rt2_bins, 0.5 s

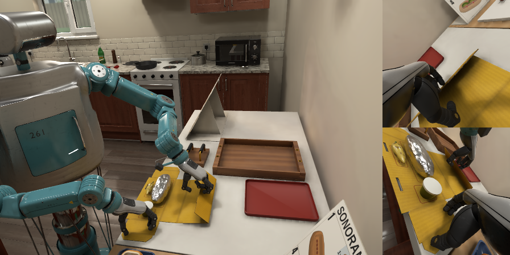R 462 79 16, 1 0 -100, 46 89 1, 62, tips 13 6 124, 22 83 125, 5 84 125. L 512 314 38, 2 0 -100, -90 -43 -2, 28, tips 16 -16 107, 17 -74 106, 7 -44 75. Base. Camera 1086 -250 670, -66 63 -41, 71 70 -7

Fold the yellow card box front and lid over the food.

0 128 128 128 128 128 128 130 128 131 128 128 126 128 128 128 128 111 117 104 124 137 129 183 128 128 128 128 125 129 129 129 127 128 128 128
